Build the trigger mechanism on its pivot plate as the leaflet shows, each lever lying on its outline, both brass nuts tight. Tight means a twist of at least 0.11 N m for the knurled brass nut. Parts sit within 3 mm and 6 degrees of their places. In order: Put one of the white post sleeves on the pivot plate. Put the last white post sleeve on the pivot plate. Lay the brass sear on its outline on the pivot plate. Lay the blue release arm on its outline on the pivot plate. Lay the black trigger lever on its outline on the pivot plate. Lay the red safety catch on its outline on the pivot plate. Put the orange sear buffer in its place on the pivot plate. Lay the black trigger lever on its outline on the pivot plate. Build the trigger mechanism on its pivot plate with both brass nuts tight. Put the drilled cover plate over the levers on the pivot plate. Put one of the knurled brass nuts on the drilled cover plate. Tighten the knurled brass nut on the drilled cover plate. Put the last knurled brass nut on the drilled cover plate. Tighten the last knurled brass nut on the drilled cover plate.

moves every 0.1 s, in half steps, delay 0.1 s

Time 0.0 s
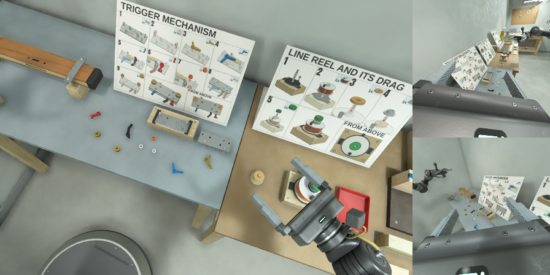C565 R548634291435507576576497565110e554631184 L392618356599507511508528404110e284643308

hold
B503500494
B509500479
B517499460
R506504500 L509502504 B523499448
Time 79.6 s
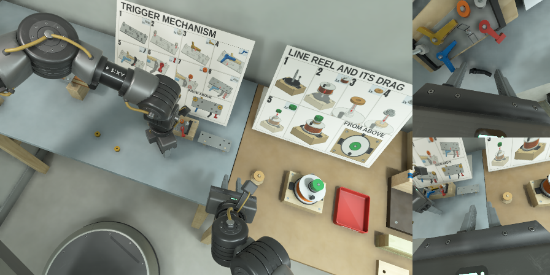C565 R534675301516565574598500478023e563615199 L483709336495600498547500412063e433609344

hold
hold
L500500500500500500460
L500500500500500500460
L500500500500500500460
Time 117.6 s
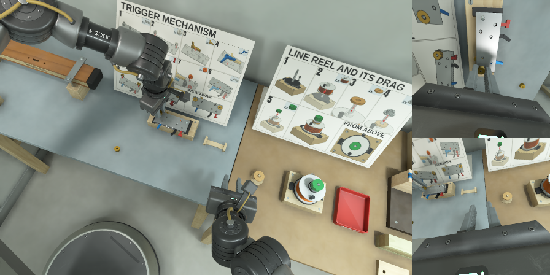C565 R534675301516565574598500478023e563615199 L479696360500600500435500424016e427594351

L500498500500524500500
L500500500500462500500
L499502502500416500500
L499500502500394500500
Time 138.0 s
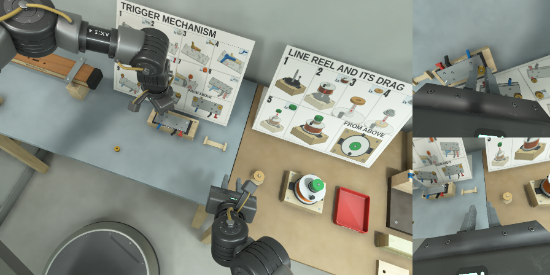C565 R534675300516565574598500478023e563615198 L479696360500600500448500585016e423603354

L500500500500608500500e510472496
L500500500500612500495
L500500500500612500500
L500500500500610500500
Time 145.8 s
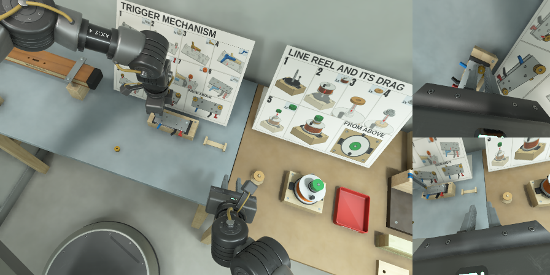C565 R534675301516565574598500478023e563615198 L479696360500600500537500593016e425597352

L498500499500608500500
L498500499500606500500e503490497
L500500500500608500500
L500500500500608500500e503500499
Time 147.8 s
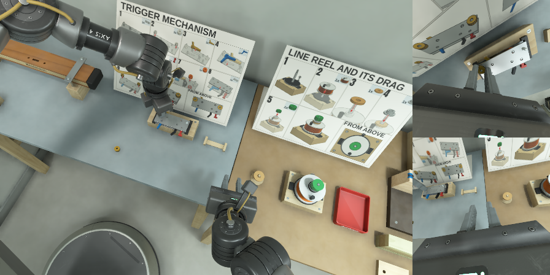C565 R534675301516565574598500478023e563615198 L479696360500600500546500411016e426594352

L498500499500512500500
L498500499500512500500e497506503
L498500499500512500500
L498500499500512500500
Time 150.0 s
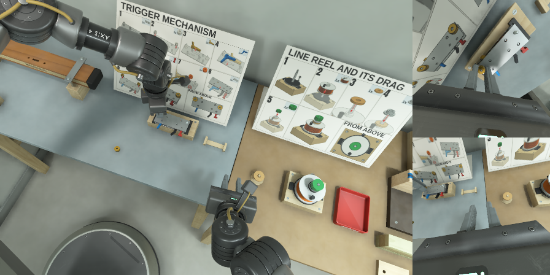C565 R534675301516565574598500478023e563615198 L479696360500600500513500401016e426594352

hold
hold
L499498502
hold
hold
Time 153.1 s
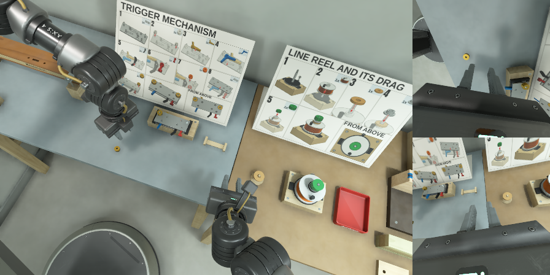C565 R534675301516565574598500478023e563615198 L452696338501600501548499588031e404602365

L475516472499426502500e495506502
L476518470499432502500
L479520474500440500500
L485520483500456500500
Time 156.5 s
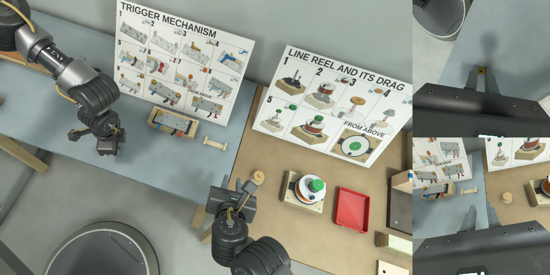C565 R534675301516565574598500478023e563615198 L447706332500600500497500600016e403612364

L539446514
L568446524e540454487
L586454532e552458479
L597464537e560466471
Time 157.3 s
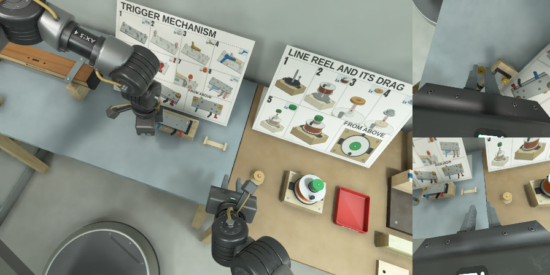C565 R534675301516565574598500478023e563615198 L479691344500600500497500600016e424597353

L601482538e584498429
L592490534
L580498532
L554508521
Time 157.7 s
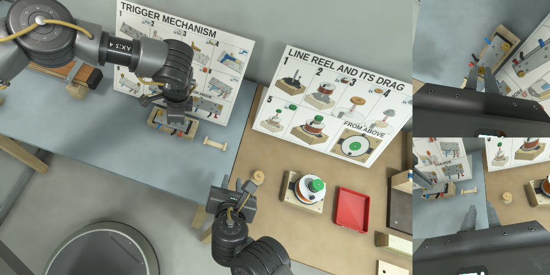C565 R534675301516565574598500478023e563615198 L497689351500600499497501600016e441599337

L532514511
L511518505
L503516503
L499512502
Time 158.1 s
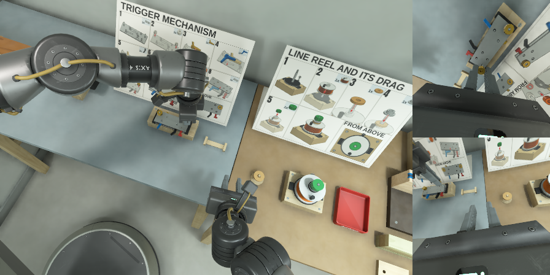C565 R534675301516565574598500478023e563615198 L502692352500600500497500600016e446603329

L498508499
L498504499
hold
hold
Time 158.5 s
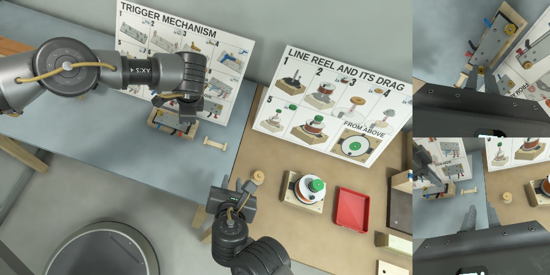C565 R534675301516565574598500478023e563615198 L502693352500600500497500600016e446604328

L499500502
hold
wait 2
L500500500
L501502503
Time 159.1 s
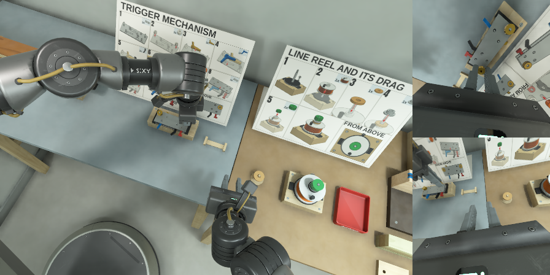C565 R534675301516565574598500478023e563615198 L502693352500600500497500600016e447604328

L501504503
L501504503
L500504500
L498504499
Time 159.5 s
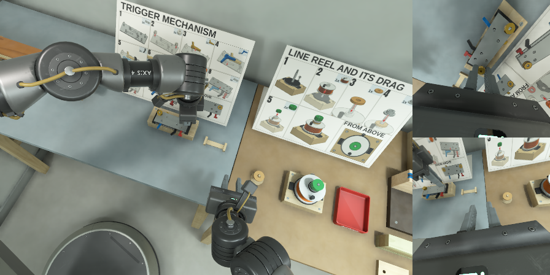C565 R534675301516565574598500478023e563615198 L502694353500600500497500600016e447606327

L498504499
L500504500
L500504500
hold
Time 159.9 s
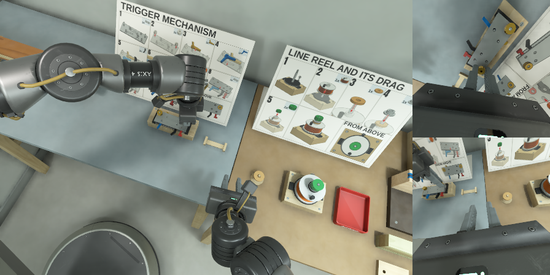C565 R534675301516565574598500478023e563615198 L502694353500600500497500600016e447606327

L500504500
L500508500
L500508500
hold
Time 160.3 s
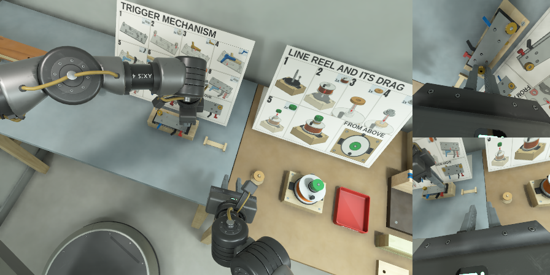C565 R534675301516565574598500478023e563615198 L502696353500600500497500600016e448607326

hold
L500502500500544500505
L500502500500588500500
L500502500500612500500
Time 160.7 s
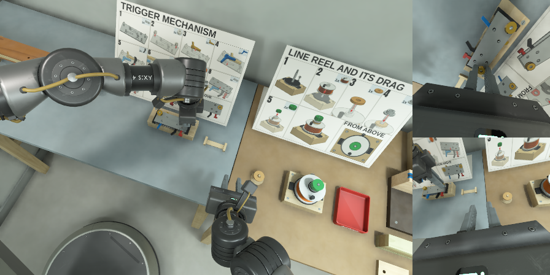C565 R534675301516565575598500478023e563615198 L502696353500600500516500599016e447606328

L498502499500614500500e495484511
L498502499500614500500e498492506
L498502499500614500500e499500502
L498502499500614500500e500502500
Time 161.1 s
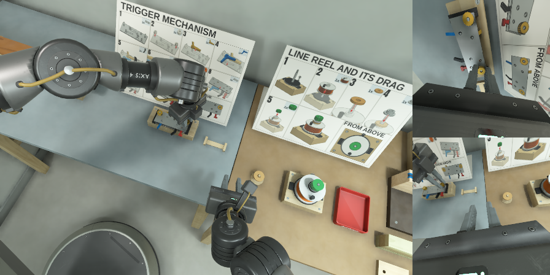C565 R534675301516565574598500478023e563615198 L502696353500600500582500557016e446603329

L498502499500614500500e500502500
L498502499500614500500e500502500
L498502499500614500500e500500500
L498502499500614500500e500502500
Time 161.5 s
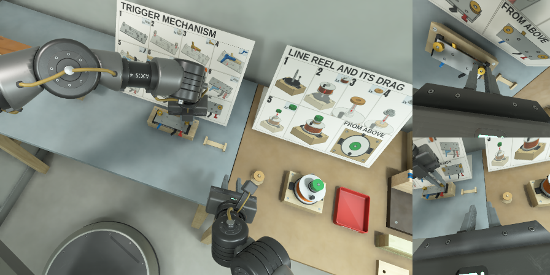C565 R534675301516565574598500478023e563615198 L502696353500600500598500481016e446603329

L498502499500614500500e500500500
L498502499500614500500e500502500
L497502501500614500500e500502500
L497502501500614500500e502502501
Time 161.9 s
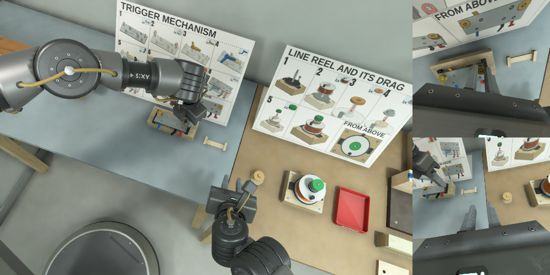C565 R534675301516565574598500478023e563615198 L502696353500600500547500412016e446603329

L497502501500614500500e499498502
L497502501500614500500e502502501
L497502501500614500500e500504500
L497502501500614500500e500502500
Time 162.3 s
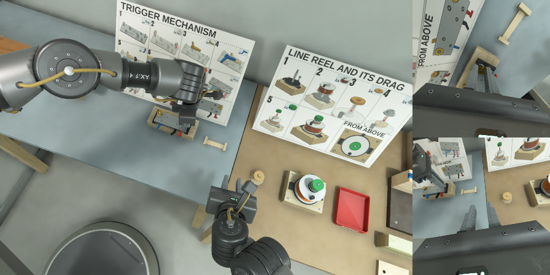C565 R534675300516565575598500478023e563615198 L502696353500600500478500402016e446603329

L497502501500606500514e497498501
L497502501500570500507
L497502501500524500500
L499498502500462500500
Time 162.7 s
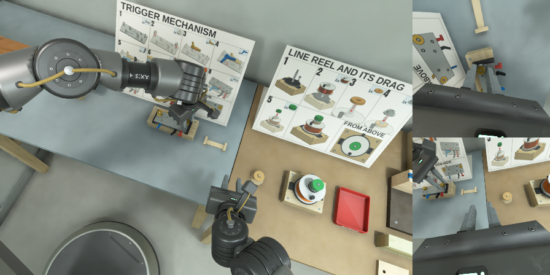C565 R534675301516565574598500478023e563615198 L502696352500600500426500432030e446602329

L501498503500416500500e505526487
L500500500500392500500
L499502497500386500500
L498500499500388500500e507518488
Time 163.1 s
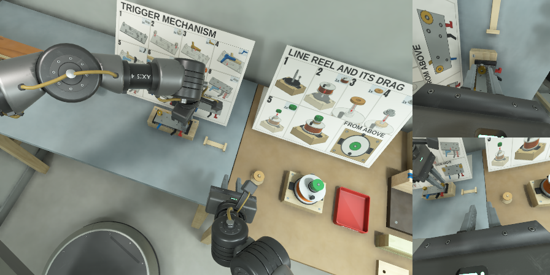C565 R534675301516565574598500478023e563615198 L502696353500600500475500403023e447608327

L500500500499390502500e503506488
L500500500499388502500e500500494
L500500500500386500500e503502499
L500500500500386500500e500502500
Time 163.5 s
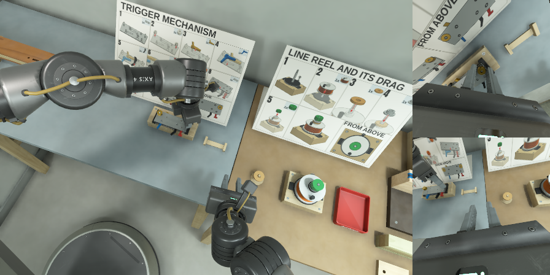C565 R534675301516565574598500478023e563615198 L502696353500600500550500413023e448609325

L497500501500388500500e500500504
L498498499500390500500e500498504
L500498500500388500500e500500500
L500500500499388502500e502500494
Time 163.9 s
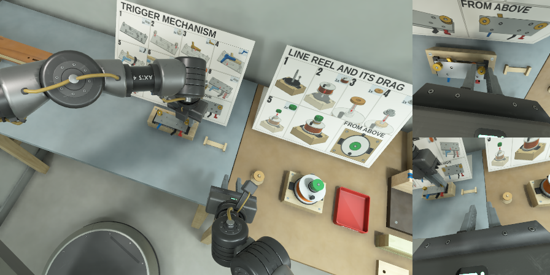C565 R534675301516565574598500478023e563615198 L502696353500600500597500474023e448609326

L500500500499388502500e502498496
L500500500500388500500e499500502
L498500499500392500500e499502502
L497500501500416500500e500502500
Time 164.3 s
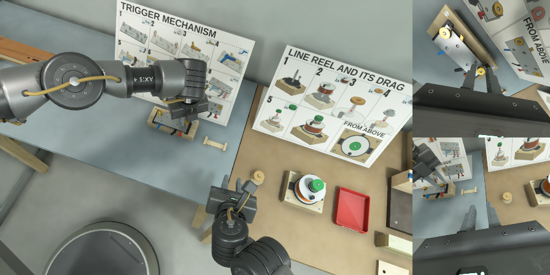C565 R534675300516565574598500478023e563615198 L502696353500600500586500550023e448609325

L500500500500446500500
L500500500500460500500e501502498
L499500497500464500500e498498506
L499498502500462500500e497494507
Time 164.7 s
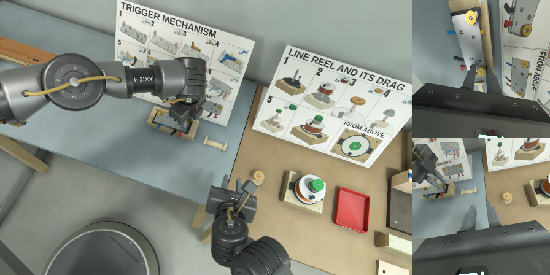C565 R534675300516565574598500478023e563615198 L502696353500600500557500582023e448609325

L499500502500458500500e498500499
L499500502500434500500e503502497
L499500497500408500500e499500502
L499500497499394502500e500496500
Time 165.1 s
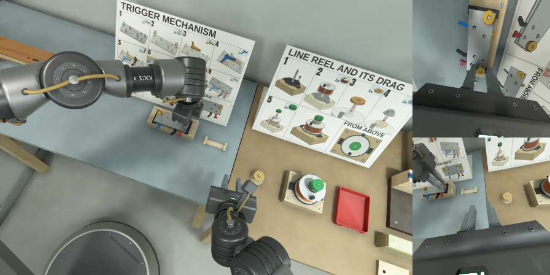C565 R534675301516565574598500478023e563615198 L502696353500600500525500597023e448609325

L500500500499394502500e502498496
L499498502500416500500
L500498500500442500500e500500500
L500500500500460500500
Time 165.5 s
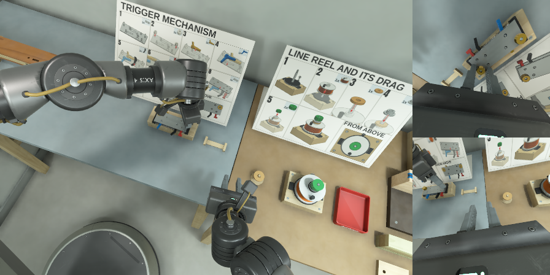C565 R534675301516565574598500478023e563615198 L502696353500600500458500591023e448609325

L500500500500464500500
L500500500500464500500e499498502
L498500499500464500489
L497500501500476500500
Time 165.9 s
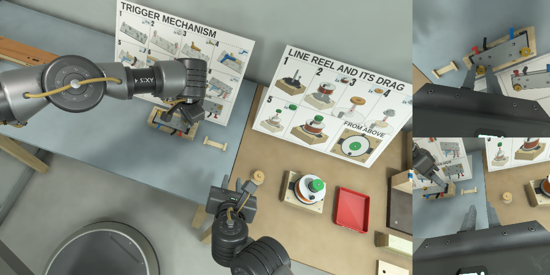C565 R534675301516565575598500478023e563615198 L502696353500600500438500579023e448609325

L500500500500496500500
L500500500500542500500
L500500500501584498500
L500500500500606500495
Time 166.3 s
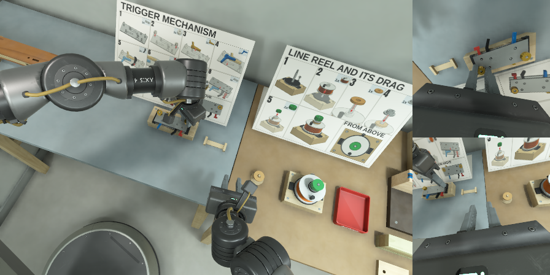C565 R534675300516565575598500478023e563615198 L502696353500600500448500585016e447607327

L498500499500610500500
L498500499500612500500e494484508
L498500499500612500500e498494504
L500500500500612500500e501500498
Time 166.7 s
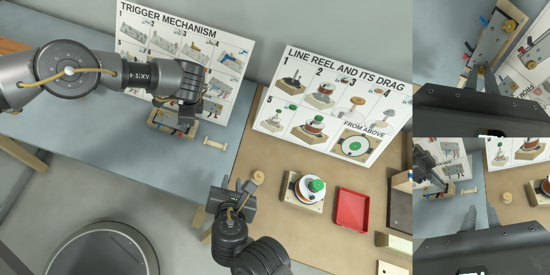C565 R534675301516565574598500478023e563615198 L502696353500600500523500597016e446603329

L500500500500610500500e501498498
L500500500500612500500e499500497
L500500500500612500500e500498500
L500500500500612500500e500498500
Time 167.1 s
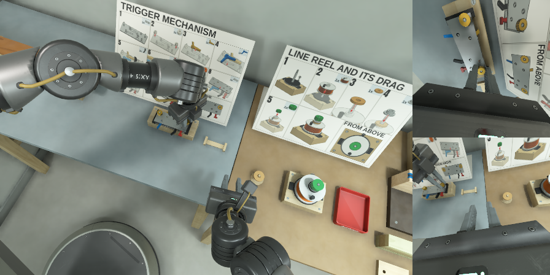C565 R534675301516565574598500478023e563615198 L502696353500600500590500544016e447603329

L498500499500612500500e500500500
L498500499500612500500e500502500
L498500499500610500500e500502500
L498500499500612500500e500500500
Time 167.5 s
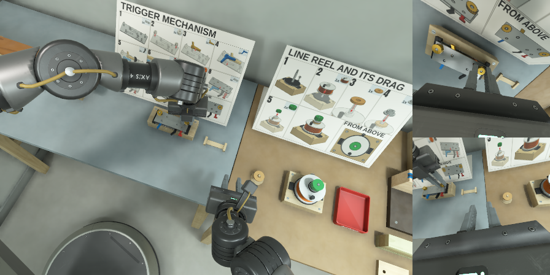C565 R534675301516565574598500478023e563615198 L502696353500600500595500468016e447603329

L498500499498612499500e500502500
L498500499498612499500e502502501
L498500499500610500500e499498502
L497500501501612498500e498500506
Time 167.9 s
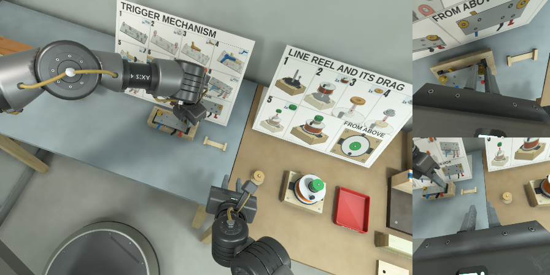C565 R534675301516565574598500478023e563615198 L502696353500600500553500415016e447603329

L497500501500614500500e500500500
L497500501500612500500e500500500
L497500501500612500500e500500500
L497500501500612500500e502500501
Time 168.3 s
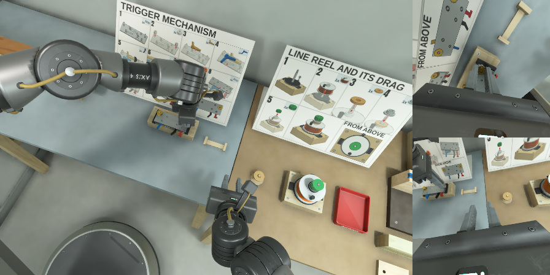C565 R534675300516565574598500478023e563615198 L502696353500600500477500403016e446603329

L497500501500604500500e500500500
L497498501500568500500
L497498501500528500500
hold
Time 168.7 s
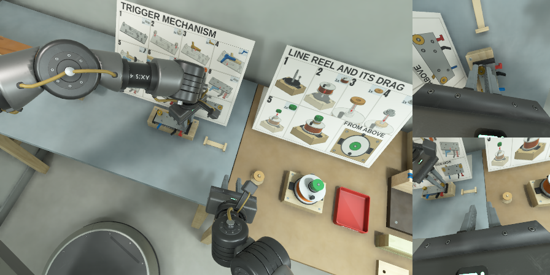C565 R534675301516565574598500478023e563615198 L502696353500600500427500432016e446603329

hold
L497498501500500500515
L497498501500492500507e501508498
L497496501500456500500e504524491
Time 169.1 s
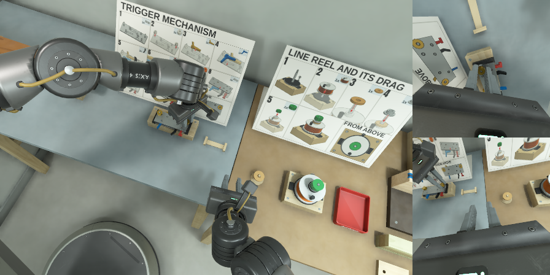C565 R534675301516565574598500478023e563615198 L502696353500600500426500433020e446603329

L500498500500416500500e506526485
L501500498499394502500
L500500500499388502500e508518482
L499500497500388500500e504510495
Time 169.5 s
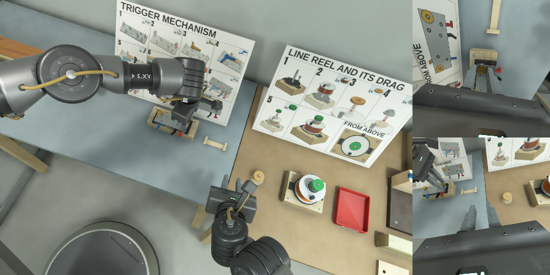C565 R534675301516565574598500478023e563615198 L502696353500600500474500403023e448608325

L497500501500388500500e498506499
L497500501500390500500e502502501
L500500500500394500500e501498503
L500500500500416500500e499498502
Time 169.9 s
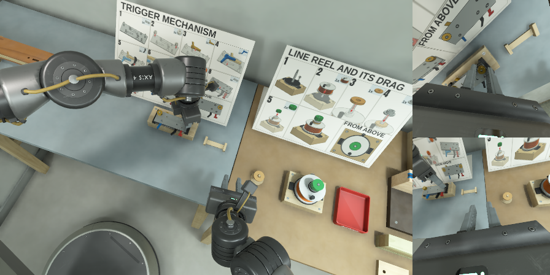C565 R534675301516565574598500478023e563615198 L501696353500600500550500413023e448609326

L500500500500444500500e501502498
L500500500499460502500e502498496
L501500498499464502500
L500498500500464500500
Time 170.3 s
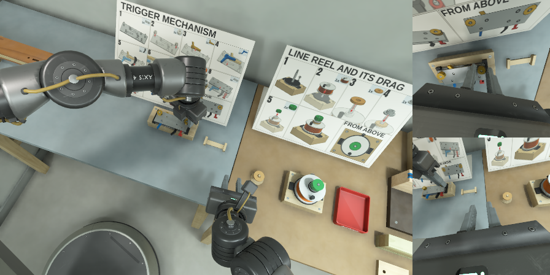C565 R534675301516565574598500478023e563615198 L502696353500600500580500440023e448608325

L498500499500458500500e499500502
L497500501500434500500e498498506
L498500499500408500500e498500504
L500500500500392500500e499500502
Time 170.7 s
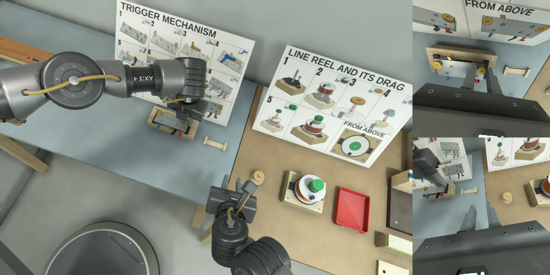C565 R534675301516565574598500478023e563615198 L502696353500600500599500484023e448609326

L500500500499388502500e500496500
L500498500499388502500e502498496
L500498500500388500500e502504496
L500500500500388500500e499500502
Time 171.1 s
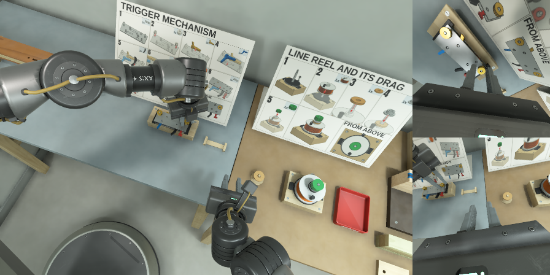C565 R534675301516565574598500478023e563615198 L502696353500600500586500551023e448609325

L498500499500388500500e498498506
L497500501499390502500e501500498
L500500500500388500500e501502498
L500500500500388500500e499500502
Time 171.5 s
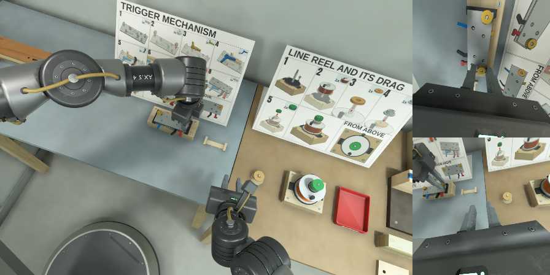C565 R534675301516565574598500478023e563615198 L502696353500600500526500597023e448609325

L500500500500388500500e500500500
L497500501500388500500e499500502
L498500499500396500489e500502500
L500500500500430500500e500500500
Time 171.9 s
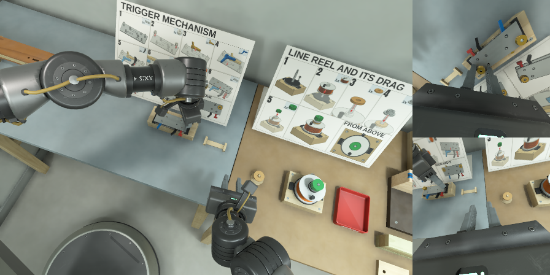C565 R534675301516565574598500478023e563615198 L502696353500600500450500586023e448609325

L500498500500478500500
L500498500500538500500
L500498500500584500500
L500498500500608500500
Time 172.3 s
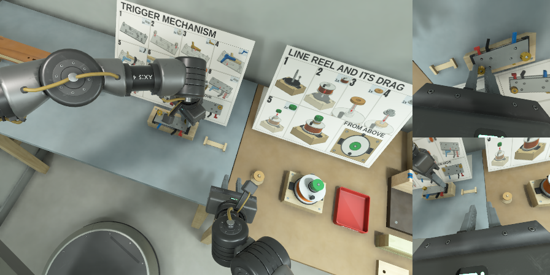C565 R534675301516565574598500478023e563615198 L502696353500600500447500585016e447607327

L500498500500612500495
L498498499500612500500e496484509
L498498499500612500500
L500498500500612500500e500494500
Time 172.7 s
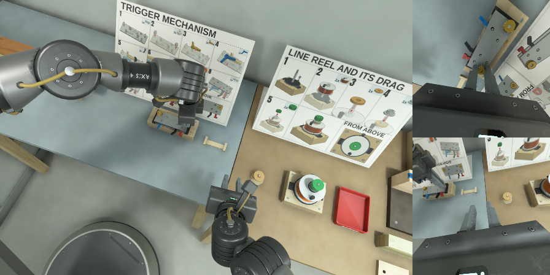C565 R534675301516565574598500478023e563615198 L502696353500600500523500597016e446603329

L500498500500612500500e502502496
L500498500500610500500e502504496
L500498500500612500500e500498500
L500498500500614500500e500498500
